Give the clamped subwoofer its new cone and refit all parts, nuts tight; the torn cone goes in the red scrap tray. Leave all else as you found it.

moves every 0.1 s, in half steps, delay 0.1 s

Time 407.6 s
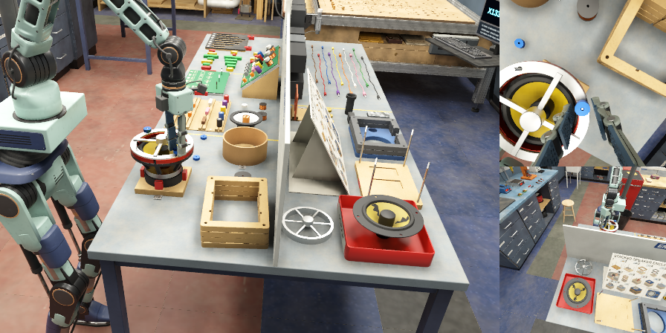C532 R453666542500600501575500434034e386538546

R500500498498382500500
R500500500500382500500
R500500500500384500500
R498500500500384500500
R498502500500386500500
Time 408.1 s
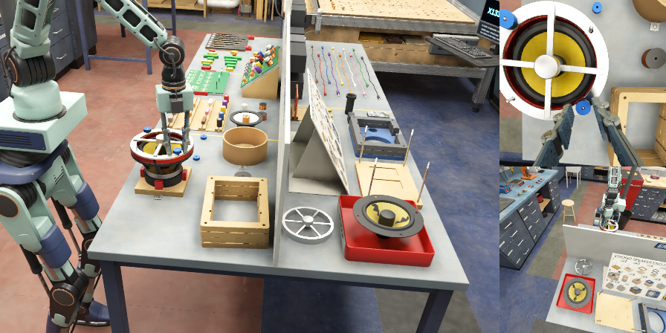C532 R453666542500600500596500528034e384540538

R500502498500424500500
R500500500500470500500
hold
hold
R500500500500500500486
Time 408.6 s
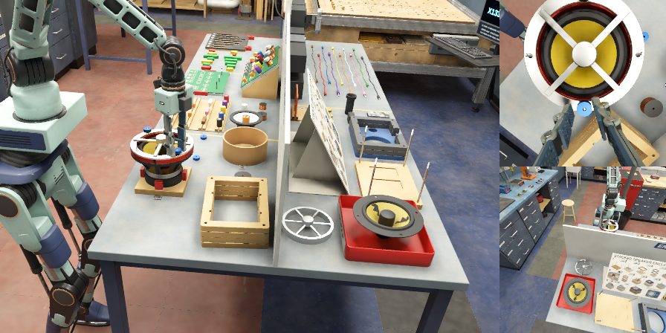C532 R453666542500600500557500582034e383542533

hold
hold
R500500498
R497500495500504500500
R497500497500538500500
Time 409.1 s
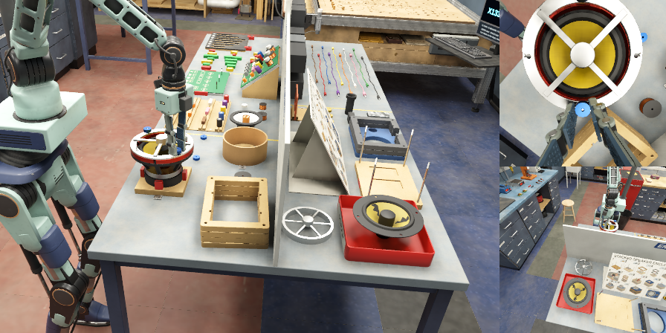C532 R453666542500600500557499582024e383542533

R497500497500582500495
R496500499500606500500
R496500501500612500500
R496500501500612502500
R497500503502612501500
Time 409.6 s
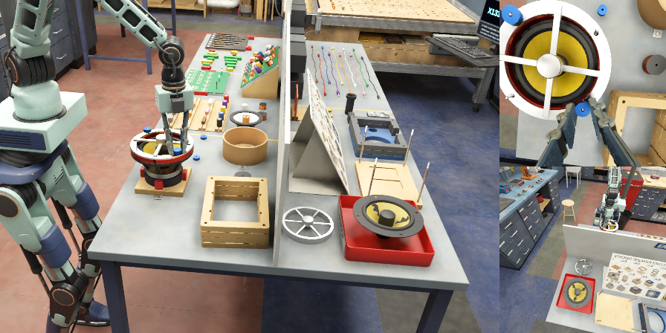C532 R453666542501600500597499525023e384540540

R497500505502612500500
R498498507500614500500
R500498506500612502500
R500498508502612501500
R502498508502612500500
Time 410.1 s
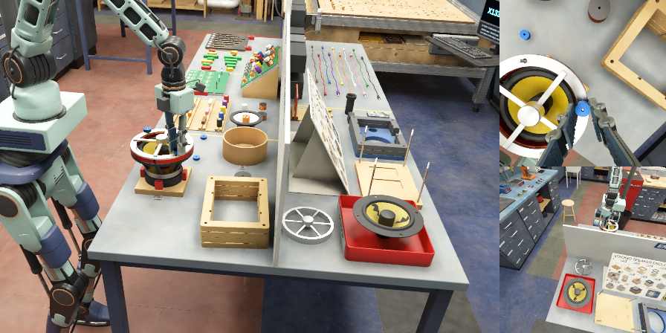C532 R453666542500600500570500429023e386538548

R502498508502612500500
R504498509502612500500
R506498509502612500500
R508498508504612499500
R508498506503612497500
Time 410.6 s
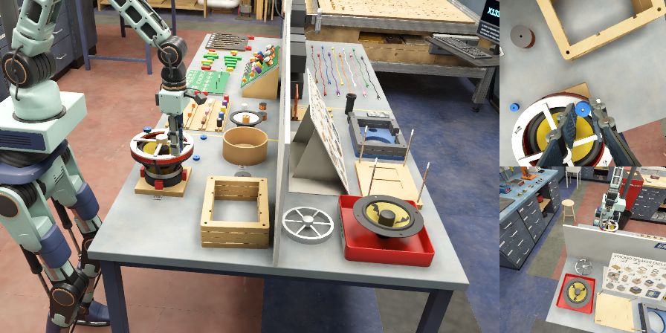C532 R453666542499600499473499404023e388538554

R510498506501612498500
R510498506501614498500
R510498506501612498500
R511498503501612498500
R511498503501614498500
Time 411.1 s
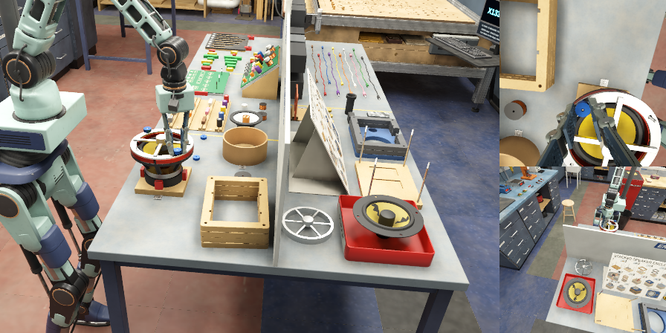C532 R453666542499600500406499465023e389538560

R509498502501612498500e503500514
R509498502501612498500
R508498500501612498500
R508498500502612500500
R506498500502614500500
